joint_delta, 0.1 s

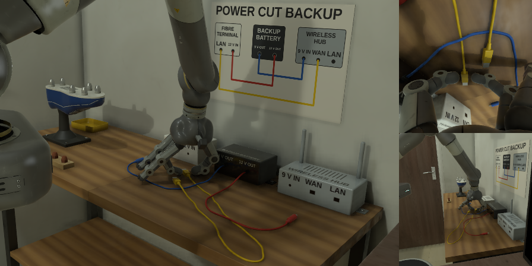R joints -8 52 21 96 -22 36 -142, 589 282 7, 0 18 -98, -96 28 5, 24, tips 0 -25 158, 30 124 157, 0 22 160, -30 121 160. Torso joints 732. Base. Camera 33 -680 437, 51 82 -27, 86 -52 3

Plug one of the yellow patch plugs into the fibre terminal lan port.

R500500500500500500500491t500505500i500501500m500495500r500504496 B500500500
